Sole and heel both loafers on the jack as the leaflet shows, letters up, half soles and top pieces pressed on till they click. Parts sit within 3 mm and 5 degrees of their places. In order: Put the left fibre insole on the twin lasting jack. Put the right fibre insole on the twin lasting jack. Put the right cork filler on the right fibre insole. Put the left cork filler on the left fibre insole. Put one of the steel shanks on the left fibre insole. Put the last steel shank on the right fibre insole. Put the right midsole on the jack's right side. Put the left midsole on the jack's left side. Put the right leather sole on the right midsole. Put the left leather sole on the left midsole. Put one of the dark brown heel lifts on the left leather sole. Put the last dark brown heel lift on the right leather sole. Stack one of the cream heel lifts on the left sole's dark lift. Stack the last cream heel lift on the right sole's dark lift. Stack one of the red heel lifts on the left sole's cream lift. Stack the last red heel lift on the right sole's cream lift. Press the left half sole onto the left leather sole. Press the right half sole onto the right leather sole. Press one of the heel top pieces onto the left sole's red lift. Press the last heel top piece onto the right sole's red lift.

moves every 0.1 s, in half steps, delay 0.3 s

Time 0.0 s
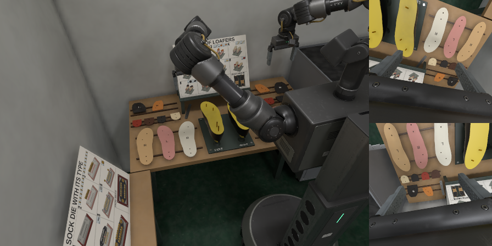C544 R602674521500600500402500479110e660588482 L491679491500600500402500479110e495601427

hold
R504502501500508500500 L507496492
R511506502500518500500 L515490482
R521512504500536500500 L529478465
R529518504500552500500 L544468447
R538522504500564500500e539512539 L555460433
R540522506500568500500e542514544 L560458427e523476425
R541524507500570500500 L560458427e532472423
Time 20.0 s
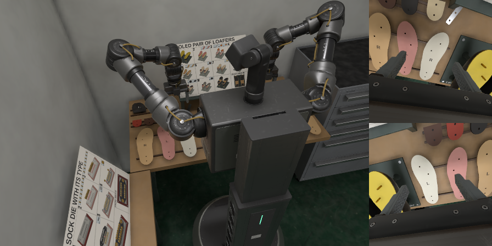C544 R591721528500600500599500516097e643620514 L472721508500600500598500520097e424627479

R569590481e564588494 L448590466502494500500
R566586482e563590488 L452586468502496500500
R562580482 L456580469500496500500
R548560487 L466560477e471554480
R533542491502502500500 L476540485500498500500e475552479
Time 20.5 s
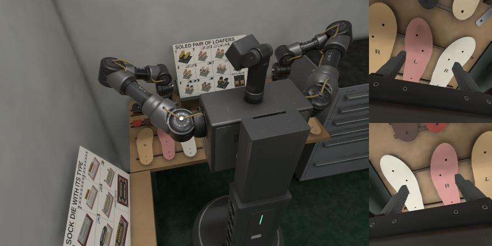C544 R608743523500600500599500515097e660643517 L459743500500600500597500525097e412644476

R515520495 L488518492
hold
L500500500
hold
hold
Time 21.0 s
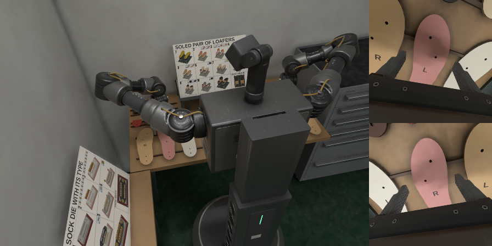C544 R617755520500600500599500514097e670656513 L453755495501600499596500527097e405657471

L500512500
L500524500
L502532500
L502532500
L500530500
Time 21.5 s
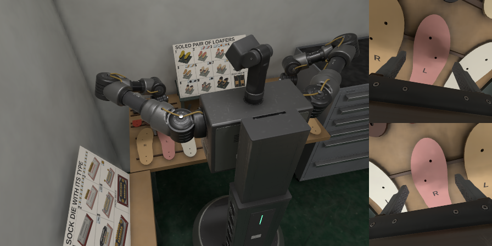C544 R617755520500600500599500514097e669656513 L453756495500600499596500527097e405657471

L500526500
L500516500
hold
L500500500502498502500
L500498500502498502460
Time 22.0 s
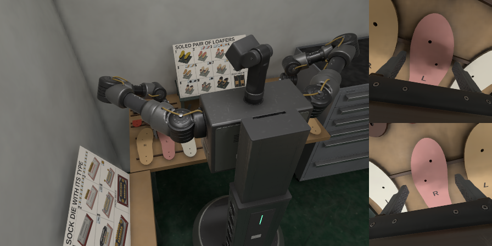C544 R617755520500600500599500514097e669656513 L453764495500600499596500526097e406663473

L500498500500500500460
L500500500500500500460
L500500500500500500460
L500500498500500500490
L500500500500500500490
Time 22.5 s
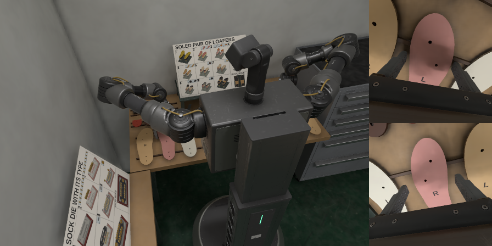C544 R617755520500600500599500514097e669656513 L453764495500600500596500527087e406663473

L500500500500500500490
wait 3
L502482500
L506464501
L523442503
L542430507e528444527
L564424511e546436543
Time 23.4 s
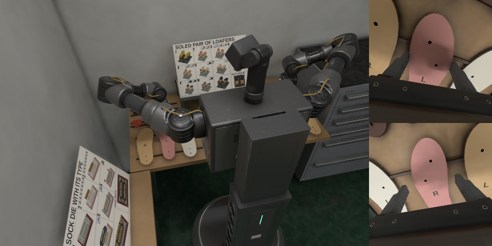C544 R617755521500600500599500514097e669656513 L453762495500600500596500527083e406663473

L577424514e558436551
L585426514e562438550
L585426514e567436545
L583426513e570434538
L583424515
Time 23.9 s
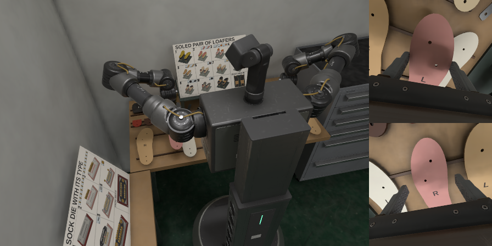C544 R617755520500600500599500514097e669656513 L466744498500600501596500527083e413650480

L587428516
L591436515
L596450516
L602462517e593466533
L602482517e596480534
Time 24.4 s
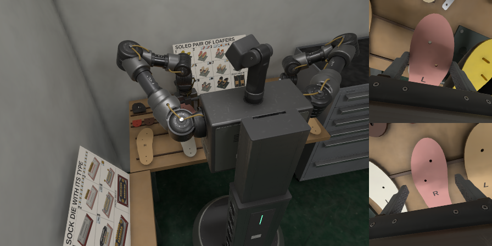C544 R617755520500600500599500514097e669656513 L488726501500600501596500527083e431634489

L598494517e591490533
L575502514
L549504510
L523504503
L506502501
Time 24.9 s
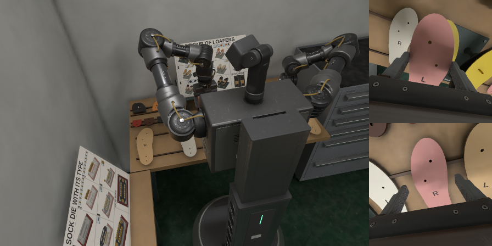C544 R617755520500600500599500514097e669656513 L512720506500600500596500527083e454627497

hold
hold
hold
R500512500 L500508500
R500522500e497524505 L500516500
R498532500e503540503 L500520500
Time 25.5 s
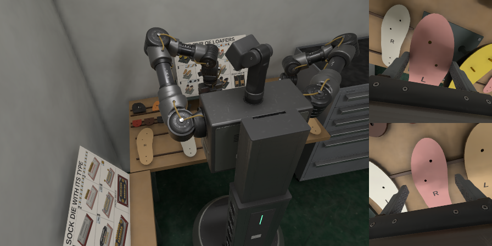C544 R617755520500600500599500514097e669656513 L516721506500600500596500527083e460627500

R498534500 L500520500
R500532498 L500528500
R500524500500500500500 L500534500
R500514500 L500536500
L500530500
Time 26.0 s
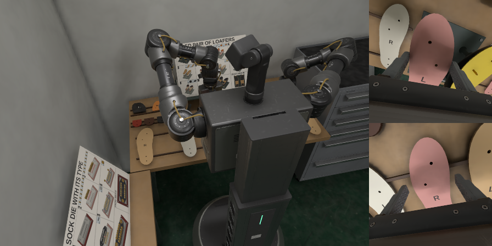C544 R617761520500600500599500514097e669662514 L517724507500600500596500527083e460630501

L500518500
hold
hold
R500500500500500500460
R500500500500500500460
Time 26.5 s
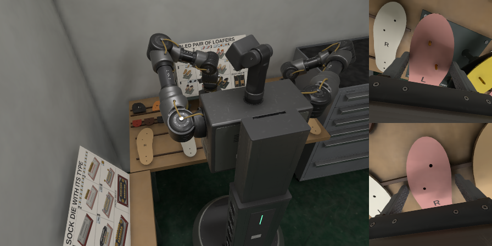C544 R617764520500600500599500514097e669664514 L517732507500600500596500527083e461636504

R500500500500500500460 L500500498
R500500500500500500460
R500500500500500500490
R500500500500500500490 L500500500
R500500500500500500490
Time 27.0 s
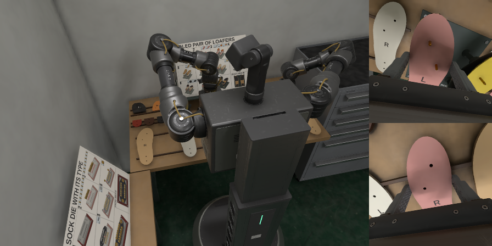C544 R617764520500600500599500514084e669664514 L517732506500600500596500527083e461636504

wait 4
R498482500 L500500500500500500514
R494462499
R474440495
R453430492500502500500 L500496498
R432424490500504498500 L498482500
R418424489e427434539 L494464499500500500482
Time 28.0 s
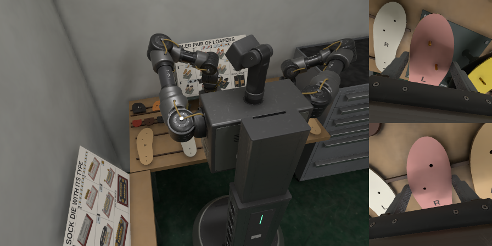C544 R616759520500600500599500514084e669662514 L517732507500600500596500527093e461636504

R413426488498504498500e414430535 L474448495500502500500
R413426486498504500500 L449442491500504500500
R413426488500504500500 L419452485500506500500e418462452
R413426488500504500500 L398466483500508500500e400474444
R409430487500504500500 L386480486500508500500e393488440
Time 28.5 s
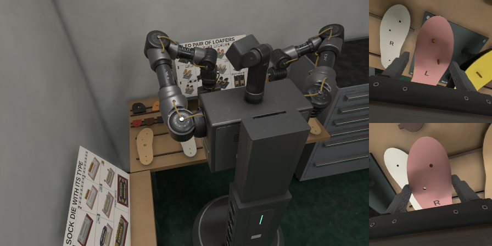C544 R598741518500600500599500511084e655648521 L514724506500600500596500526079e459631501

R405436486498506500500 L385488497500508500500e395502439
R401450487 L391504516498510500500e409516450
R397462488500504500500 L398520537498510500500e426530463
R395480488500504502500 L409536559500510500500e449542481
R401494489 L422546572500510502500e469544497
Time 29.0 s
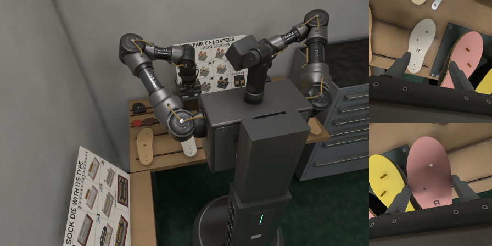C544 R576724515501600500600499507084e634632524 L488718504500600501598499520079e435626488

R424504490498502500500 L432554581500510502500e484544510
R449506493500502500500 L438556583500508502500e496542517
R475504497 L440556583502508502500e500540520
L442556582502508502500
L440556583502508500500
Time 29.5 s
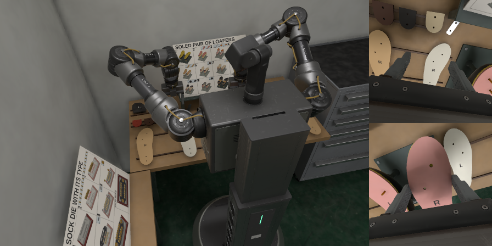C544 R553720512501600500600499504084e610627525 L467728519500600499599500511079e423636483

L439558585502508500500
L439558585502508500500
L439556587502510502500
L444552582502508502500e540556540
L449548575502508502500e543560540
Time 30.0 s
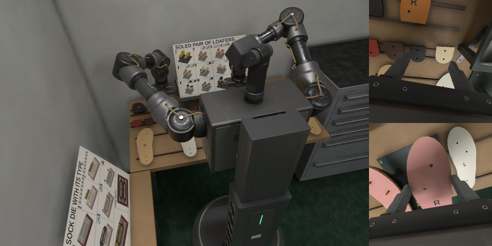C544 R551721512500600500600500504084e606628525 L452742539501600499600499504079e424646489

L459540558e542552534
L473528543502504502500e534542525
L489512523e517528513
Le507512505
L502500502
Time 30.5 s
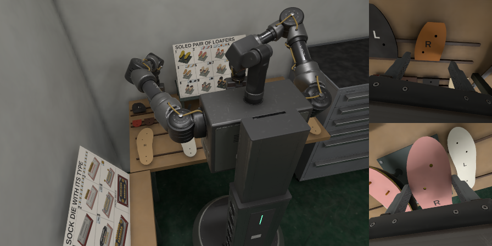C544 R551721512500600500600500504084e606628525 L439754556501600499600499498079e434659499

hold
hold
hold
hold
L502500500
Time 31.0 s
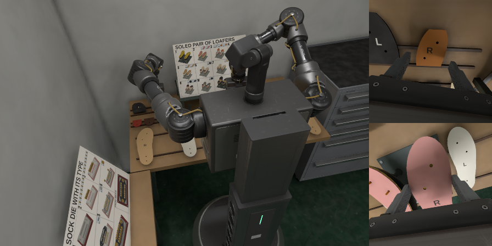C544 R551721512500600500600500504084e606628525 L438755558500600500600500497079e436663500

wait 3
R500508500 L500510500
R500514500 L500522500
R500520500 L500532500
R500520500 L500534500
R500528500 L500532500
R500534500 L502526500
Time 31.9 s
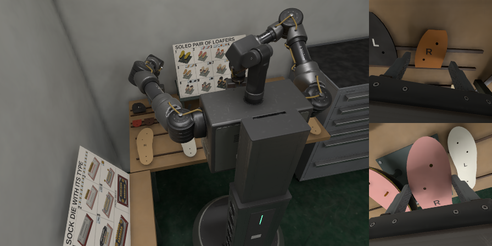C544 R551723512500600500600500504084e606629526 L438757558500600500600500497079e437664501

R500534500 L502516500
R502530500
R500518500
hold
R500500498
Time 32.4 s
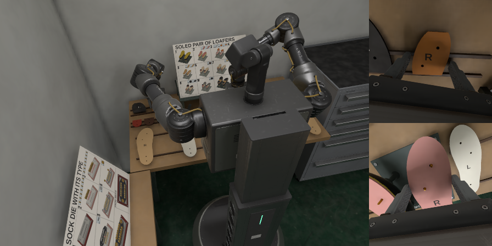C544 R551730512500600500600500504084e604634528 L438764558500600500600500497079e438669501

L500500500500500500460
L500500500500500500460
L500500500500500500460
L500500500500500500460
L500500500500500500490
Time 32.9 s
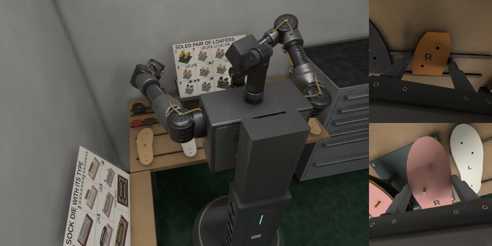C544 R551732512500600500600500504084e604636529 L438764558500600500600500497078e438669501

L500500500500500500490
L500500500500500498490
hold
L500500500500500500500
hold
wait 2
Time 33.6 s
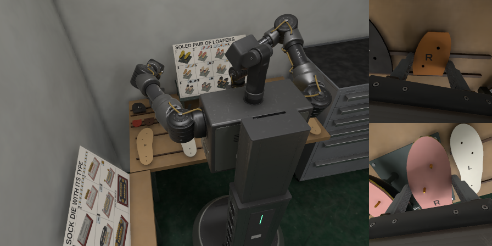C544 R551732512500600500600500504084e604636529 L438764558500600500600500498066e438669501

hold
R500500500500500500514 L502482498
L505462495
L517436482
R500498500 L533426464
R500482500 L547418451
R504462501500500500482 L557420442
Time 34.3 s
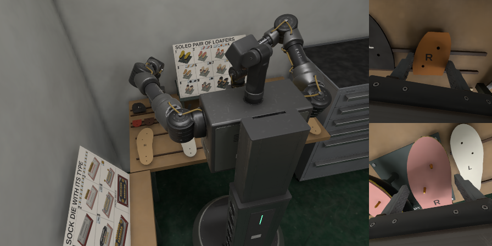C544 R551732512500600500600500504098e604636529 L439759558500600500600500498066e437666501

R524444507500498500500 L560420438e473440469
R549438516500496500500 L562418437e485426470
R575444525500494500500 L562418437e494428475
R595456532500492500500 L564420439e503424475
R605466538500490500500 L573428439e512430481
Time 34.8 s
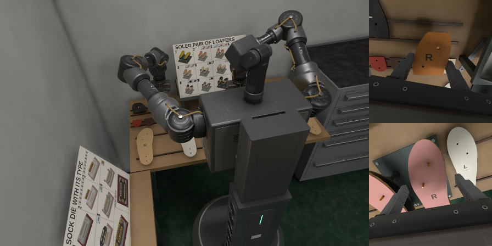C544 R554724513500600500600500505098e607632527 L451739545500600501600500497066e428652493

R606472542500490500500 L582438443e522438489
R601484551500490498500e599486464 L593454449
R592502564500490498500e577488467 L603470457
R572524578500490500500 L610488468
R559544590500490500500 L615502475
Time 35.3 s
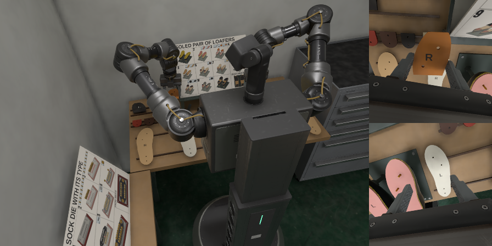C544 R577714522499600500599501512080e633626521 L469722531500600501600500498066e428634487

R545558593500490498500 L617510481
R537564594502490498500 L617512481
R530566592502490500500 L613510481
R528568592502490500500 L616510479
R528568592502490500500 L616510479e597502530
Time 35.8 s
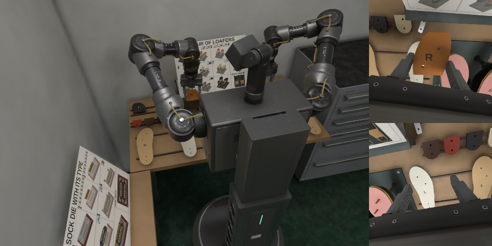C544 R593723542500600499598500521080e646631519 L497720524500600500600500498066e443631495

R528570592502490500500 L617510481
R526568592502492500500 L615510481
R526566592502492500500e465566528 L615510481
R526564589502492500500e463572527 L608508480
R524562581502492500500e458570524 L602508482
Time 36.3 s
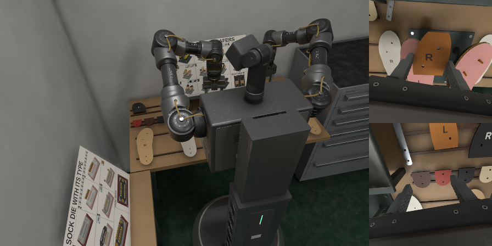C544 R601739564500600499596500529080e642643525 L525723519500600500600500498066e467632503

R516548564502492500500e459556519 L581506486
R509532543 L553506490
R501516522 L525502494
R498508509502500500500
hold
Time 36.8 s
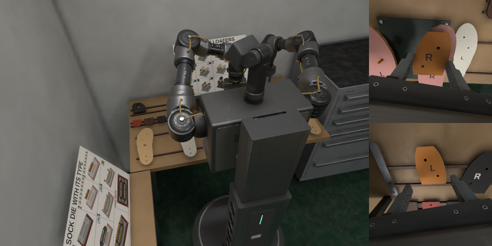C544 R608753584500600499593500536080e632659532 L549725515499600500600501498066e491635505

hold
hold
hold
hold
L498498498
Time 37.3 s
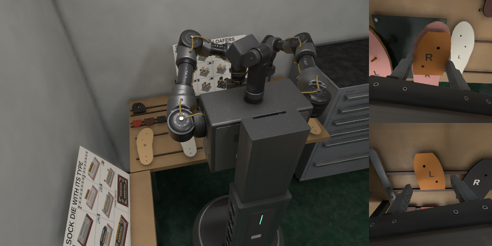C544 R608755586500600500593500536080e630661532 L552725514500600500600500498066e494635505

L498498498
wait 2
R500510498 L500508498
R500522498 L500514498500502500500
R500534500 L500518498
R500534500 L500518500
R500532500 L500520500
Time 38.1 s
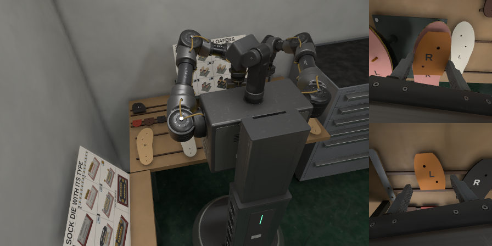C544 R608755586500600500593500536080e630662533 L551725514500600500600500498066e494635505

R500524500 L498522500
R500514500
L500506500
L500500500
R500500500500502500460
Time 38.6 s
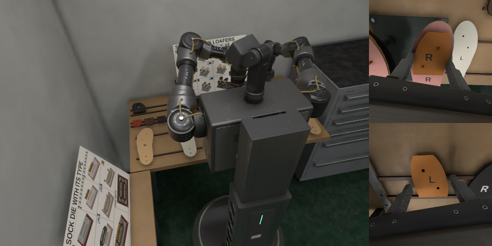C544 R608763585500600500593500536080e628667533 L551730514500600500600500497066e494639507

R500500500500502500460
R500500500500500500460
R500500498500500500460
R500500500500500500490
R500500500500500500490
